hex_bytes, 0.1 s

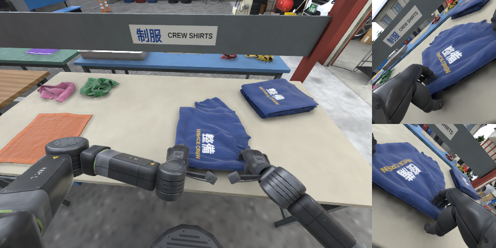R 217 527 256, 1 99 16, 9 -16 98, 59, tips 15 9 124, 21 84 125, 4 83 125, -12 83 122, -28 84 109. L -12 526 276, 2 98 19, -8 19 -98, 60, tips 15 -9 124, 21 -85 125, 4 -84 125, -13 -82 122, -28 -85 109. Base. Head 5 44. Camera 1355, 0 74 68, 100 1 0

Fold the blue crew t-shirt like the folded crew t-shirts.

8057CE7FB86E7EC7FF66B8008008008008008008008008008008008008008008007F78337F379080C7F766C8008008007FF8167FF800800800800800800800800800800800800800800
